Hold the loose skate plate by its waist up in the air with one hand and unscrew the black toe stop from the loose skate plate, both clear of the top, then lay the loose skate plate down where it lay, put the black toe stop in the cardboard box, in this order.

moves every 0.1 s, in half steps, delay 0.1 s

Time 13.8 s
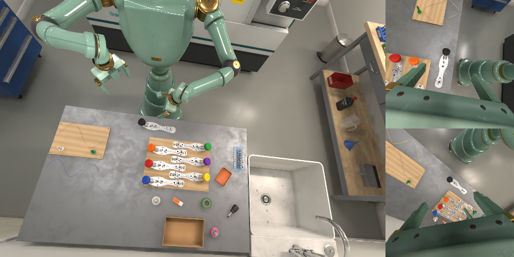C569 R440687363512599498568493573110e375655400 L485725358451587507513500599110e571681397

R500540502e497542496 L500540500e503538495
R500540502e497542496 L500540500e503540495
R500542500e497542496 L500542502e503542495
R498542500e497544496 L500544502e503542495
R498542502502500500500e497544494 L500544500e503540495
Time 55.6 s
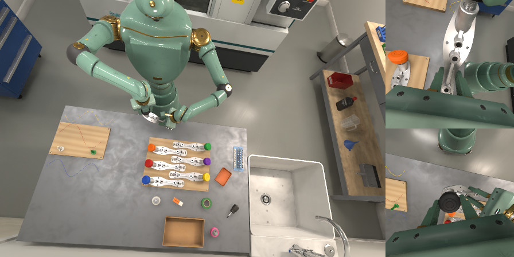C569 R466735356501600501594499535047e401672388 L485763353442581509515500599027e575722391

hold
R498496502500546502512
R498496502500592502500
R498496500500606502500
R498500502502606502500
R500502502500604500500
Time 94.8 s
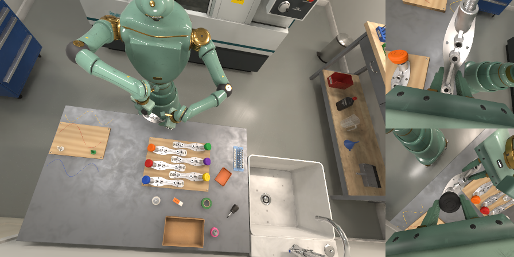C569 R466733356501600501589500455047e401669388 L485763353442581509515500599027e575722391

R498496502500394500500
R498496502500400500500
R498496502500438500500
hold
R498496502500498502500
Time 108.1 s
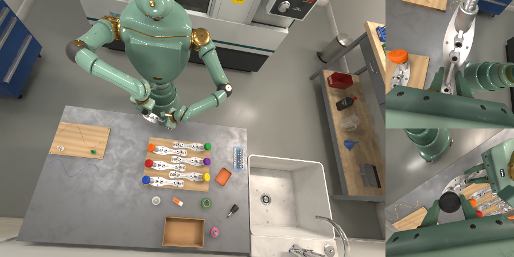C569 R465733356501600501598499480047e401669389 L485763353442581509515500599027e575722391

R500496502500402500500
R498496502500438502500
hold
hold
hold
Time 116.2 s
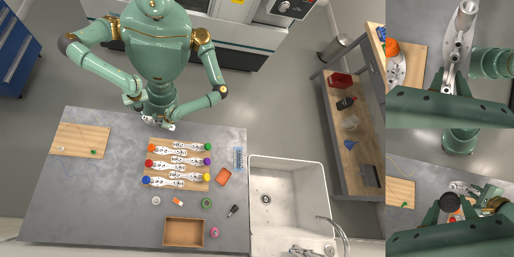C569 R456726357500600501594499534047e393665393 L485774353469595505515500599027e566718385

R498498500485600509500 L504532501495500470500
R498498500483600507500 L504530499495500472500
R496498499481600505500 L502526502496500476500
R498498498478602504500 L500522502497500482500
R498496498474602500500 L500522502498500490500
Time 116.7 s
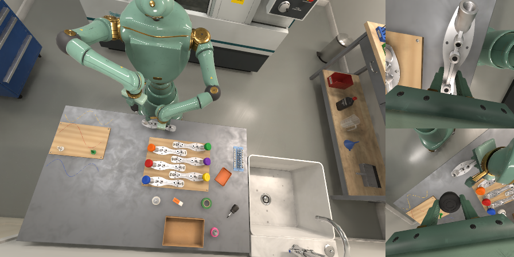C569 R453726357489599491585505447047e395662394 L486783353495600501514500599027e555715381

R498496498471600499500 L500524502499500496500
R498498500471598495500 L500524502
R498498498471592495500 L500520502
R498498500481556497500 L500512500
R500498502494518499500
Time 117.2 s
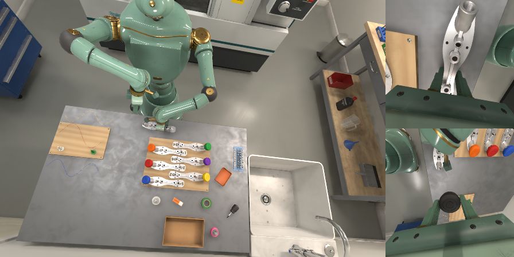C569 R452726356478596481506482402047e399660393 L486790353500600500514500599027e551718381

hold
R500498500500500500500
R500498500498508498500 L500498502500500500510
R498498500483542497500
R498498500468578493500
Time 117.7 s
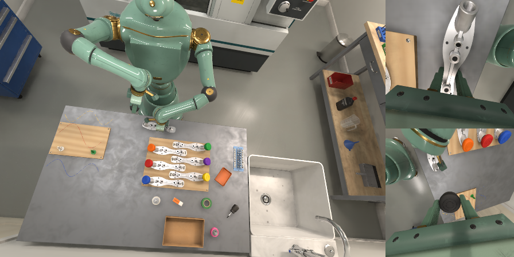C569 R452726356477595480496479402047e399660393 L486790353500600500514500599038e551718381

R498496498461592488500
R498496498459594485500 L500500500500500500509
R498498500457592483500
R494498499457586485500 L500496502
R472500501472558489500 L500476502
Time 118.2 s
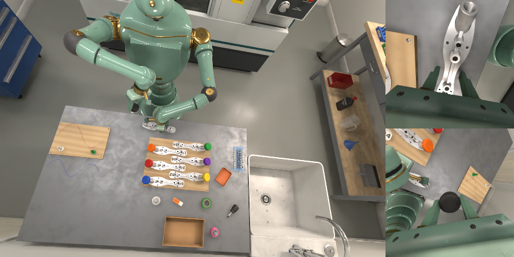C569 R452725355467590471425456450047e403661392 L486790352500600500514500599046e551718381

R448504503485526494500e452512504 L500452502500498500500
R419506504489516496500e427514513 L507434507499496504500
R403508502489518494500e413510525 L522428512499492508503
R397508505489520494500 L544434521499484516500
R397508505489520496500 L560444528500478522504
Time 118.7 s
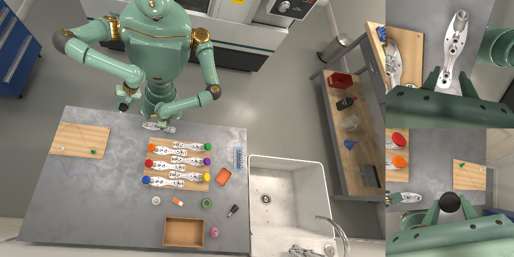C569 R435727355463587466411457487047e388663395 L489777354497600499511502599046e558711381

R397510503489520496500 L566448531498476525500
R395510504487520494500 L566448531498476525500
R393510504487520494500 L564448532500478526500
R393508504487520494500 L564450532500478526504
R395508504487522494500 L566450529498476525500
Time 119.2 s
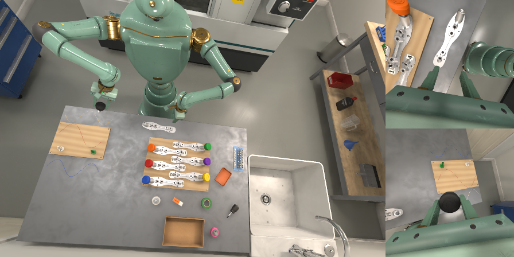C569 R406730356462585463408463510047e364669409 L506762362474596494489504599050e587710396

R395510504487522496500 L564450530498476525500
R393510504487520496500 L555456527499480520500
R393508504487520494500 L546464521499484516500
R393508504487522494500 L533474515500488514500
R393510504487522494500 L524482510502492510500
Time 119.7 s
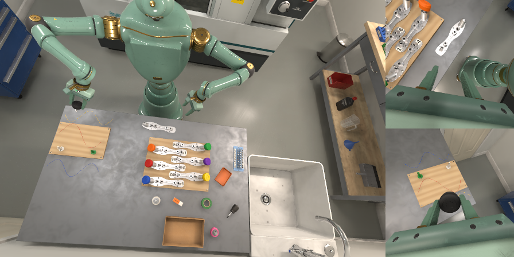C569 R376733357460583460410471532047e346680429 L522749369457589484469502595054e605707419

R393510502487520494500 L513490506
R393510502487520496500
R393508502487520496500
R393508502487520494500
R393508502487520494500
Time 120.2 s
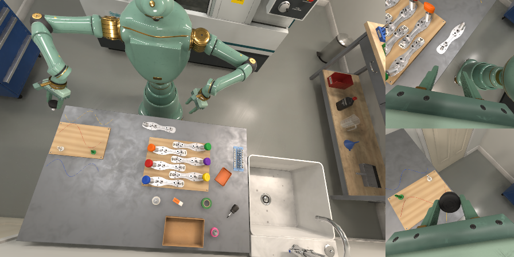C569 R347736358457580459417482553047e339693446 L525747370453587483466499594054e608706424

R393508504487520496500
R393508504487520496500
R395508504487520494500
R407506504487518496500
R423504503489514498500
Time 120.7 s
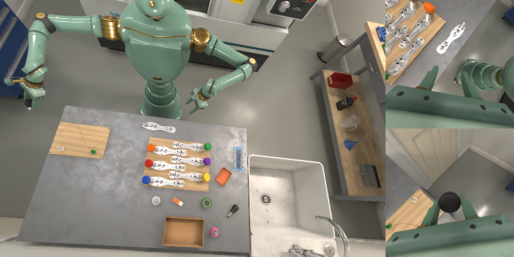C569 R317740359454578458428494569047e337699454 L526747370453587483466499594054e608706424

R443502502493510497500
R462500501496506499500
R480498499
R494498499498502500500
hold
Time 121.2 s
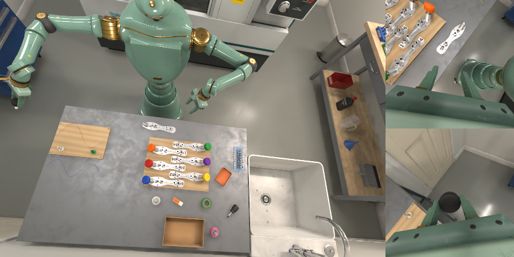C569 R303741360452577458434500575047e337700455 L525747370453587483466499594054e608706424

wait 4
R502498500
hold
hold
hold
B501500501
B503502505
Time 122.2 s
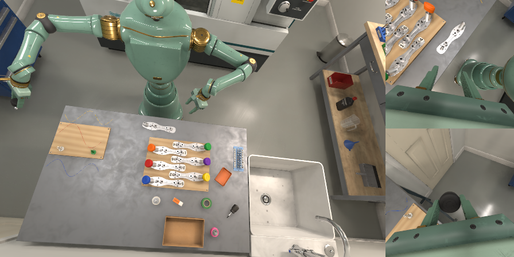C569 R304741359452577458435500576047e337700454 L526747370454587483465499594054e608706424

B506504511
B509506517
B511509522
B514511527
B517512533
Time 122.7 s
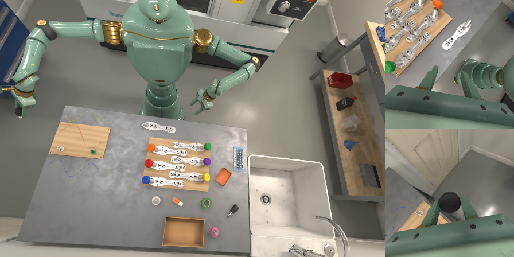C569 R314741344454577455430500572047e341700444 L535747368455587481460499592054e613706427

R502498500 B520514538
B522516542
B524518545
B525519548
B526520551
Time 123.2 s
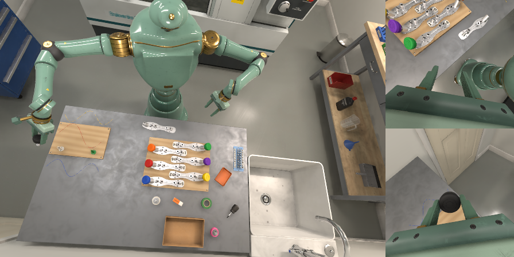C569 R345741308462577448420500560047e355700412 L559747367458587474446499584054e627706437

B528521554
B529522556
B530522557
B530522557
B529523557
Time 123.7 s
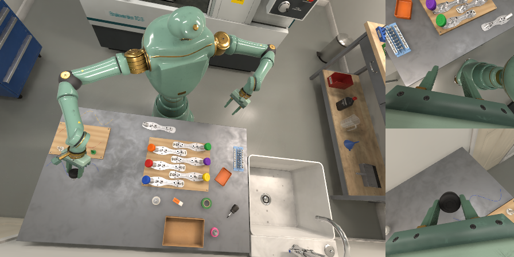C569 R396741268474577441409500541047e383700373 L592747371465587465429499571054e643706453

B529523556
B529522555
B528521554
B526520551
B525519548
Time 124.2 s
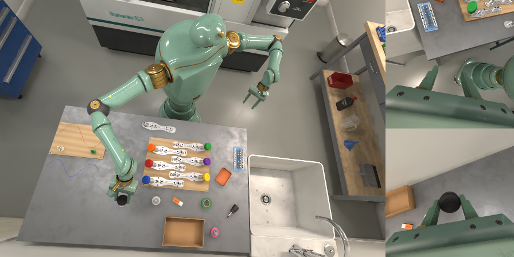C569 R454741240487577437402500521047e419700339 L624747383473587459416499554054e656706474

B523517545
B521515541
B519514536
B517512531
B514510526
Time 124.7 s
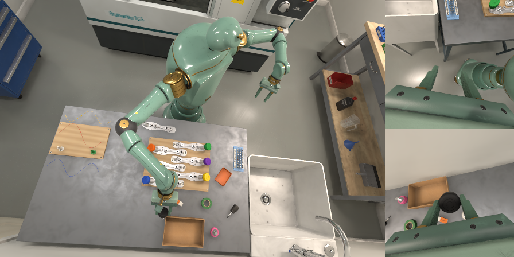C569 R500741228497577436400500505047e451700319 L645747396480587455408499540054e662706492

B511508521
B509506516
B506504510
hold
hold
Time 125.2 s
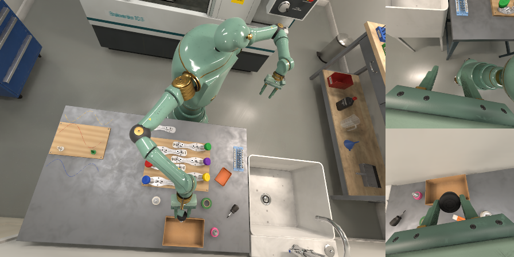C569 R519741225501577436400500499047e467700312 L653747402483587454406499534054e664706499

hold
hold
hold
hold
hold
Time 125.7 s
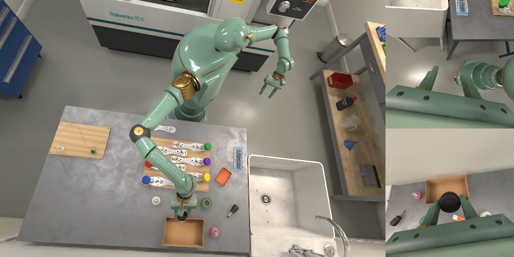C569 R518741225501577436400500499047e467700312 L653747401483587454406499534054e664706499

R499516484
R500538465
R501556449
R500568439
R499572437498498500500
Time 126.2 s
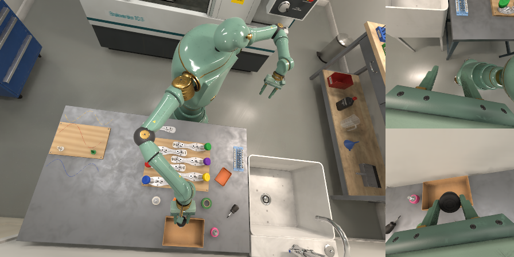C569 R518751216501577436400500499047e472698308 L653747401483587454406499534054e664706499

R500572441
R499572458
R499570472
R499566482
R498558490
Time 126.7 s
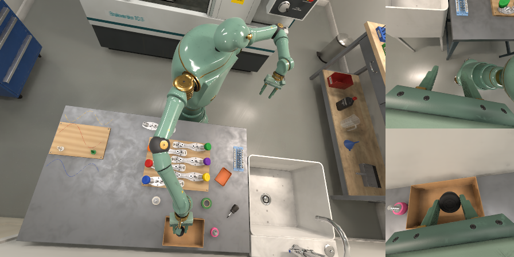C569 R519771203502577436400500498047e489701301 L653747401483587454406499534054e664706499

R499544494
R500530498
R498522500
R498518500
R500510500
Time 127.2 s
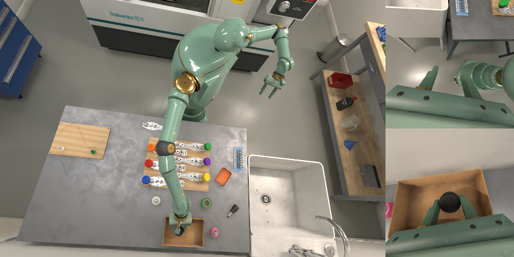C569 R518781202501577436400500498047e495707299 L653747401483587454406499534054e664706499

hold
hold
R500500500500500500500
hold
hold
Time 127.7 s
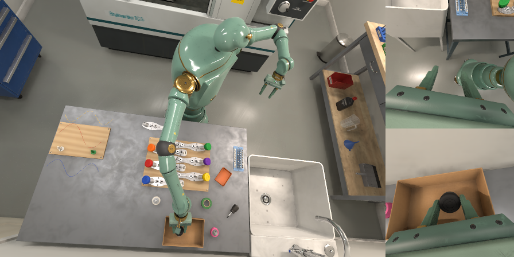C569 R519782202501576435400500498047e496708299 L653747402483587454406499534054e664706499

hold
R500498500
hold
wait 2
R498498500500500500511
R498500500
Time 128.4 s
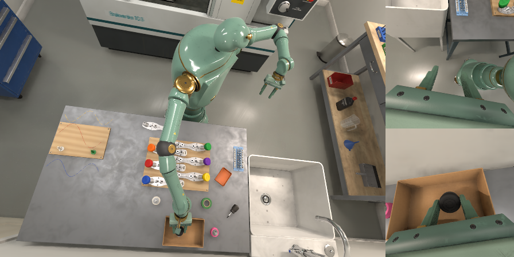C569 R519782202501576435400500498049e496708299 L653747401483587454406499534054e664706499

hold
R499488506
R498468514502500500504
R498446525
R499428533502500502500
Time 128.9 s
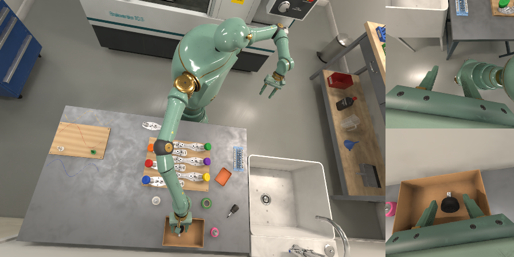C569 R518777204501577436400500498062e493706299 L653747401483587454406499534054e664706499

R499424543506500501500
R499428555512500500500
R498438557514500500500
R499448553512500500500
R499460543510500500500
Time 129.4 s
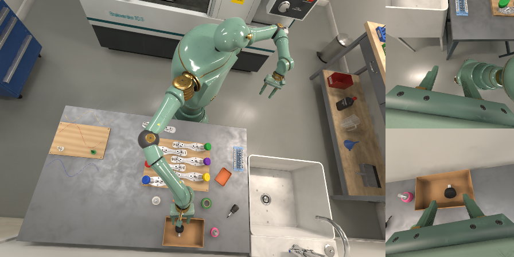C569 R518758217501581442400500498062e477698306 L653747402483587454406499534054e664706499

R499472531508500501500
R499484516506500501500
R499494506
R500500502
hold
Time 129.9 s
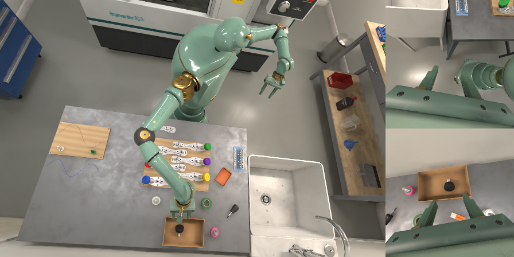C569 R518753223501584446400500498062e472698308 L653747401483587454406499534054e664706499

hold
hold
hold
hold
hold
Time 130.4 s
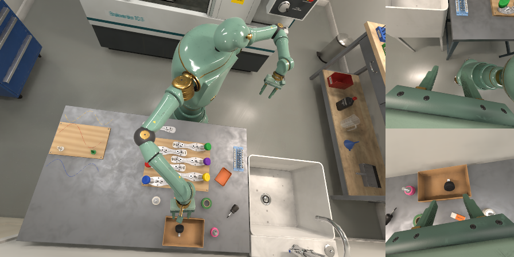C569 R518753223501584446400500498062e472698308 L653747401483587454406499534054e664706499

hold
hold
hold
hold
hold
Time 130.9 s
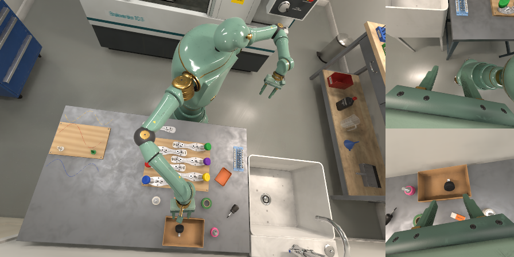C569 R518753223501584446400500498062e472698308 L653747401483587454406499534054e664706499

done
